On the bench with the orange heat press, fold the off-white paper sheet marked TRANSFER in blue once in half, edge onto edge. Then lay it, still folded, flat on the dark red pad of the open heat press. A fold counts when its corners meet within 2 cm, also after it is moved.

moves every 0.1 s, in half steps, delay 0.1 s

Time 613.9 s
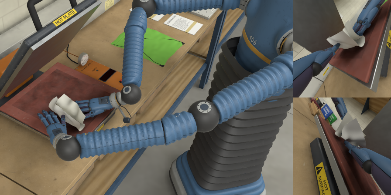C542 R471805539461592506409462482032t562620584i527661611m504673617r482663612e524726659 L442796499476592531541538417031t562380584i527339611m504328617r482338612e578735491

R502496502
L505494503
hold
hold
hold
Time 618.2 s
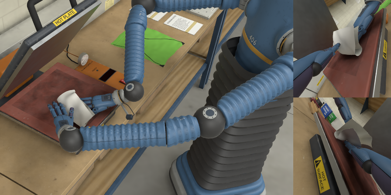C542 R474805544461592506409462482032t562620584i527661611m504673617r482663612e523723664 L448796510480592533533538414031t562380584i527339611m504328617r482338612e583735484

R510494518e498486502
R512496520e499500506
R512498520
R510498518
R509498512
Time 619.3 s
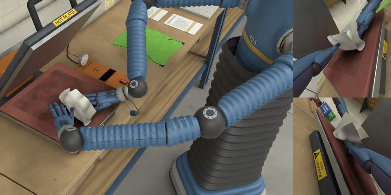C542 R477805550461592506409463482032t562620584i527661611m504673617r482663612e523720668 L448796510480592533533539414031t562380584i527339611m504328617r482338612e583735484

L511496524501500506500
L513496522501500506500
L511496524501500506500
L511496522501500506500
L510500520
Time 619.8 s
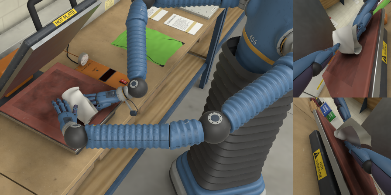C542 R477805550461592506409463482032t562620584i527661611m504673617r482663612e523720668 L450796516475591534530540414031t562380584i527339611m504328617r482338612e588737478

L510500518501500504500
L510502518
L509504514502500502500
L507504515502500502500
L507504513500500502500
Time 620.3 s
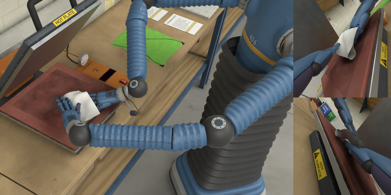C542 R477805550461592506409463482032t562620584i527661611m504672617r482663612e523720668 L452797520473590535529542414031t562380584i527339611m504328617r482338612e590739476

L506500509i501500500
hold
Rm501501499
hold
Rm502501499
hold
L501496504i501501501
Rm501502498
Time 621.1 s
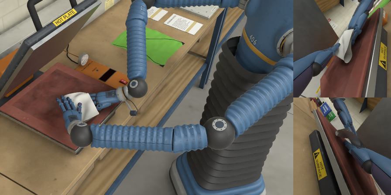C542 R477805550461592506409463482031t562620584i527661611m504671618r482663612e523720668 L453798521473589535529543414031t562380584i527339611m504328617r482338612e591739476

L500498502
Li501501501
R500496502500500500500
L503496504t499500500
Rm500502498 Li502501501
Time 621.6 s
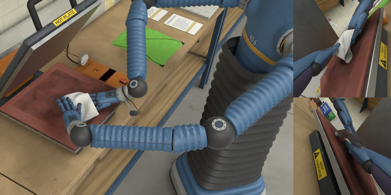C542 R477806550461592506409463482031t562620584i527661611m505672618r482663612e523720668 L452798521473589536529543414031t562380584i527339611m504328617r482338612e591739476

hold
Rm500501498 Lt500501500
Rm500502497
Rm500501497
hold
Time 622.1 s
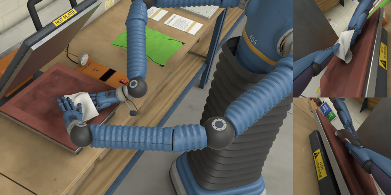C542 R477806550462592506409463482031t562620584i527661611m504672618r482663612e523720668 L452798521473589535529543414032t561380584i528339611m504328617r482338612e591739476

Lt498499500i500501501
hold
R505496505
R508496511m501502498 Lt500499500
R511496514
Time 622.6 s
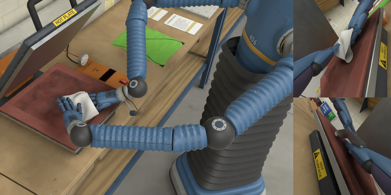C542 R477806550461592506409463482032t562620584i527661611m504673616r482663612e523720668 L452798521473589535529543414031t560380584i527340612m504328617r482338612e591739476

R513496514m500500501 Lt502500500i500499499
R513496514m500499502
R511496514
R513498514
R513498514m500499501
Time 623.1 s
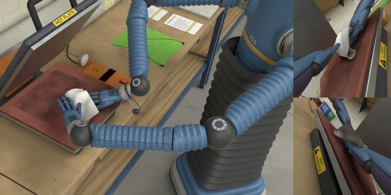C542 R480805553461592506409463482032t562620584i527661611m504673617r482663612e522720671 L452798521473590535529543414031t562380584i528339611m504328617r482338612e591739476

R513496514
R513496514
R513496514
R513496514
R509496512
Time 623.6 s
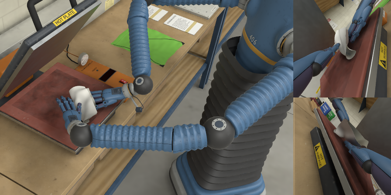C542 R484805556461592506409463482031t562620584i527661611m504672618r482663612e522720674 L452798521473590535529543414031t562380584i528339611m504328617r482338612e591739476

hold
R503496504
hold
hold
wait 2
L506494509500504502500
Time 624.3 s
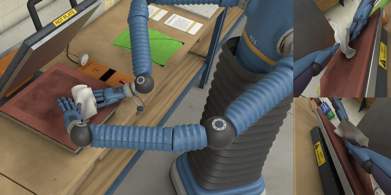C542 R484805557461592506409463482031t562620584i527661611m504672618r482663612e522720674 L452798521473590535529543414031t562380584i528339611m504328617r482338612e591739476

L510492516500508502500
L510492520500510500500
L510494518500510498500
L510494516500508500500
L512494516500508500500
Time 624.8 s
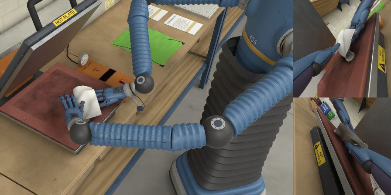C542 R484805557461592506409463482031t562620584i527661611m504672618r482663612e522719674 L454798525475589537523543412031t562380584i528339611m504328617r482338612e590739477

L512496516500508500500
L510496516500508500500
L510498516500508500500
L507496515500508500500
L506496511
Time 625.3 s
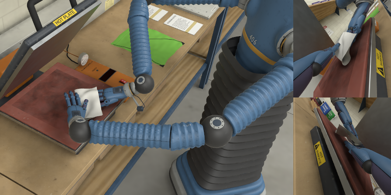C542 R484806557461592506409463482031t562620584i527661611m504671618r482663612e522720674 L457798528478589540515543411031t562380584i527339610m504328617r482338612e589740479

Rm500501499 Li500501501
hold
Rm500502498
Li501501501
hold
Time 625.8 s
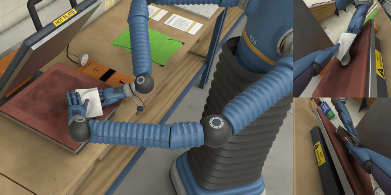C542 R484806557461592506409463482031t562620584i527661611m504672618r482663612e522720674 L457797529478589540515544411031t562380584i526339611m504328617r482338612e589740479

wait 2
R500496508500496500500 L501496504498502502500i502501502
R497496515500494500500 L501496504496502503500
R494494520500494500500 L501496504497502505500
R494494520500494500500 L501496504
R494494520500494500500m500502498 L501496504499502504500
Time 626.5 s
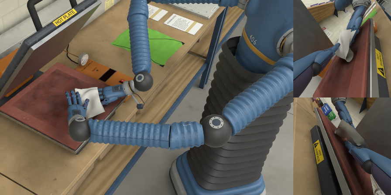C542 R483805560462592505410463478031t562620584i527661611m504672618r482663612e522718679 L457797529477589539513543411031t562380584i527338611m504328617r482338612e589740479

R496494519500492498500 L499496504497504505500
R496494519500492498500 L499496504497504505500
R494496520500494500500 L499494504499502504500i500501500
R496496519500494500500m500499500 L501494504499502506500
R496496519500492498500m500499501 Li499499499
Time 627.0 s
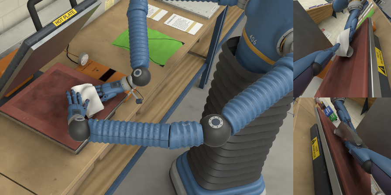C542 R482805564462593502411464472032t562620584i527661611m504673617r482663612e522717685 L456797529474588539509543410030t562380584i528340612m504328617r482338612e589740479

R496496519500494498500 L501494504499502504500
R496496519500494500500 L499494504499502504500
R496496519500494500500 L499496504499502504500
R494494520500494498500 L501496504499502504500
R493494518500494498500 L500496502499502504500
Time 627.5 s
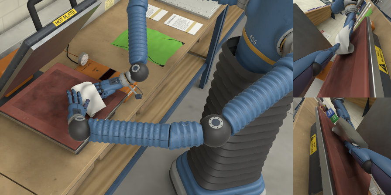C542 R480805568463593501412465467032t562620584i527661611m504673617r482663612e522715690 L455797530471587539506542410031t562380584i527339611m504328617r482338612e588740479

R495494517500492500500 L500494502499502504500
R496496519500492500500 L501496504499502504500
R496496519500494498500 L501496504499502504500
R496496519500494498500 L499496504499502504500
R495494517500494500500 L498494502499502504500
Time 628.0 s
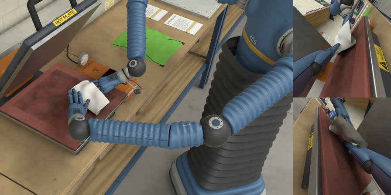C542 R479805573464593498414466462032t562620584i527661611m504673617r482663612e523714697 L454797530469587539502542409031t562380584i527339611m504328617r482338612e589741479

R494494520500494500500 L500494502499502504500
R495496517500492498500 L500494502499502504500
R495496517500492498500 L501496504499502504500
R496496519500494500500 L501496504499504504500
R496496519500494500500 L500494502499504504500
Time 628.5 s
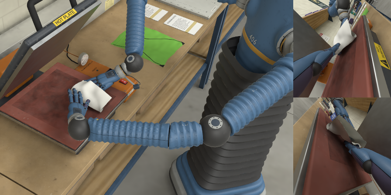C542 R477804578465594496417467456032t562620584i527661611m504673617r482663612e524712704 L454797531466586539498541409031t562380584i527339611m504328617r482338612e588741480

R495496517500494498500 L500494502499502504500
hold
L502496502
hold
hold
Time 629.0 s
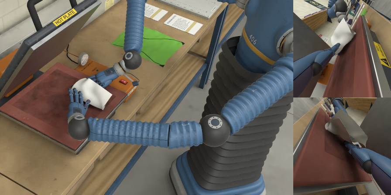C542 R476804580466594495418468453032t562620584i527661611m504673617r482663612e525712707 L453796531465585539497540409031t562380584i527339611m504328617r482338612e588741480

hold
hold
R502496500 L502496500
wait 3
R503496493500506502500 L508496498500494498500
R503496487500512502500 L513494493501488496500
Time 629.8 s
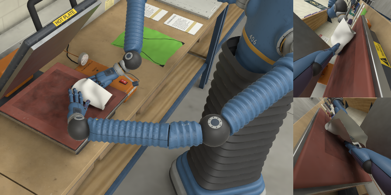C542 R476804579466594495417468454032t562620584i527661611m504673617r482663612e525712706 L453796530465585539497540409031t562380584i527339611m504328617r482338612e589741479

R505498485500514502500 L516494490501486496500
R505498485500514502500 L515496493503488495500
R505498483500516502500 L515496493503486493500
R503498485500516502500 L513498493501486494500
R503498485498514502500 L515496493501486494500
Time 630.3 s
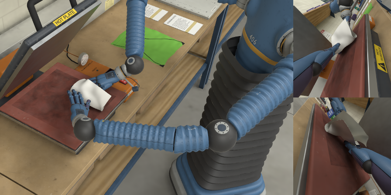C542 R477804575464593500412466466032t562620584i527661611m504673617r482663612e523714697 L457796528465587536511542410031t562380584i527339611m504328617r482338612e595741472

R501498485498514502500 L516496497501488496500
R501498485500516502500 L513494495503488495500
R503498483500516502500 L513494495503486495500
R503498483500514502500 L514496497503486493500
R503498483500514502500 L516496497501486494500
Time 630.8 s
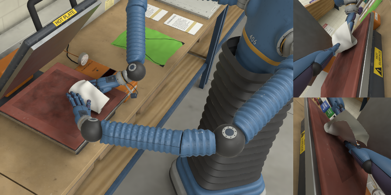C542 R477805570463593505409465478032t562620584i527661611m504673617r482663612e522717688 L460796526465588533524542413031t562380584i527339611m504328617r482338612e600739466

R501498485500514502500 L516496499501488496500
R503498483498514502500 L516494497503488495500
R501496484498516502500 L514496497503486495500
R503496483500516502500 L514496499503486495500
R501498484500514502500 L514494499503486495500
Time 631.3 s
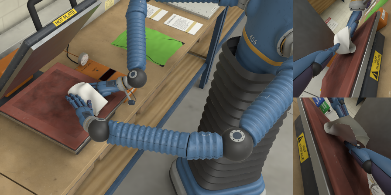C542 R477805566463592509407463491032t562620584i527661611m504673617r482663612e522720679 L463796524465589530537543418031t562380584i527339611m504328617r482338612e605737461

R501500485500512502500 L514494497503488495500
R500498492500508502500
R502496498500504500500 L504496501500498500500
hold
R501496504
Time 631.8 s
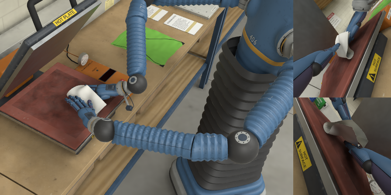C542 R477805563463592513407463498032t562620584i527661611m504673617r482663612e522721674 L465796523466589529544543421031t562380584i527339611m504328617r482338612e608736459

hold
hold
hold
R501496504
hold
hold
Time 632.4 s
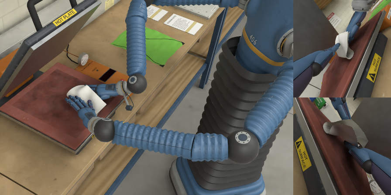C542 R476805563463592513407463498032t562620584i527661611m504673617r482663612e522721674 L465796523466589529544543421031t562380584i527339611m504328617r482338612e608736459

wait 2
L491494498500506500500
L484492493500512500500
L480492492500514498500
L480492492500514498500
R503496504 L480488494500516500500
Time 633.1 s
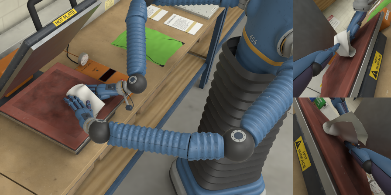C542 R476805563463592513407463498032t562620584i527661611m504673617r482663612e522721674 L462796522468589532539543418031t562380584i527339611m504328617r482338612e604737463

L483488497498516500500
L485488499498514500500
L486486501500514500500
L488486501500514500500
L488488502500514500500
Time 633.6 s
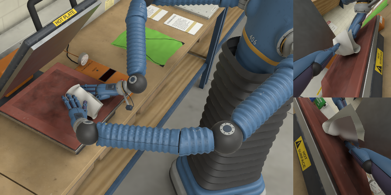C542 R477805563463592513407463498032t562620584i527661611m504673617r482663612e522721674 L457793521474589537525543413031t562380584i527339611m504328617r482338612e594737472

L495490503
hold
L502496502498500500500
R502496502
hold
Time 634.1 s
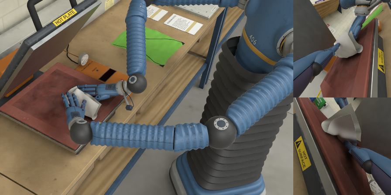C542 R476805563463592513407463498032t562620584i527661611m504673617r482663612e522721674 L456792521475589538521543412031t562380584i527339611m504328617r482338612e591737475

hold
R505494505498500498500
R511492506496500499500 L502494502
R514492507495500497500 L502494502
R514492507495500497500
